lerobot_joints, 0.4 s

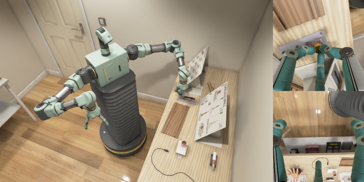R joints 100 67 -82 133 -119 124 114, 342 -302 1067, 0 0 -100, 0 100 0, 142, tips 0 -82 147, 71 41 147, -71 41 147. L joints 77 74 -96 104 -124 86 -134, 409 444 860, 0 0 -100, -77 -63 0, 12, tips 0 12 144, 7 -12 144, -16 -2 145. Torso joints 394. Base. Camera 1118 -439 2101, -58 36 -73, 59 81 -8
{"right_j1.pos": 99.5, "right_j2.pos": 67.1, "right_j3.pos": -82.0, "right_j4.pos": 132.7, "right_j5.pos": -118.9, "right_j6.pos": 123.9, "right_j7.pos": 114.0, "right_grip.pos": 100, "right_thumb_x.pos": 0.0, "right_thumb_y.pos": -81.8, "right_thumb_z.pos": 146.7, "right_index_x.pos": 70.7, "right_index_y.pos": 40.8, "right_index_z.pos": 146.7, "right_middle_x.pos": -70.7, "right_middle_y.pos": 40.8, "right_middle_z.pos": 146.7, "left_j1.pos": 76.7, "left_j2.pos": 73.7, "left_j3.pos": -96.2, "left_j4.pos": 104.3, "left_j5.pos": -124.0, "left_j6.pos": 86.3, "left_j7.pos": -133.7, "left_grip.pos": 9, "left_thumb_x.pos": 0.0, "left_thumb_y.pos": 11.7, "left_thumb_z.pos": 144.0, "left_index_x.pos": 7.3, "left_index_y.pos": -11.7, "left_index_z.pos": 144.3, "left_middle_x.pos": -16.4, "left_middle_y.pos": -2.4, "left_middle_z.pos": 145.3, "t1.pos": 393.9, "forward.pos": 0.0, "left.pos": 0.0, "turn_left.pos": 0.0}

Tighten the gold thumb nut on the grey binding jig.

{"right_j1.pos": 99.5, "right_j2.pos": 67.0, "right_j3.pos": -82.0, "right_j4.pos": 132.5, "right_j5.pos": -118.9, "right_j6.pos": 123.9, "right_j7.pos": 113.9, "right_grip.pos": 100, "right_thumb_x.pos": 0.0, "right_thumb_y.pos": -81.8, "right_thumb_z.pos": 146.7, "right_index_x.pos": 70.7, "right_index_y.pos": 40.8, "right_index_z.pos": 146.7, "right_middle_x.pos": -70.7, "right_middle_y.pos": 40.8, "right_middle_z.pos": 146.8, "left_j1.pos": 77.7, "left_j2.pos": 73.5, "left_j3.pos": -98.2, "left_j4.pos": 104.2, "left_j5.pos": -123.6, "left_j6.pos": 85.0, "left_j7.pos": -154.9, "left_grip.pos": 0, "left_thumb_x.pos": 0.0, "left_thumb_y.pos": -2.7, "left_thumb_z.pos": 136.2, "left_index_x.pos": -8.6, "left_index_y.pos": 4.8, "left_index_z.pos": 130.7, "left_middle_x.pos": 9.1, "left_middle_y.pos": 5.6, "left_middle_z.pos": 130.3, "t1.pos": 393.8, "forward.pos": 0.0, "left.pos": 0.1, "turn_left.pos": 0.0}
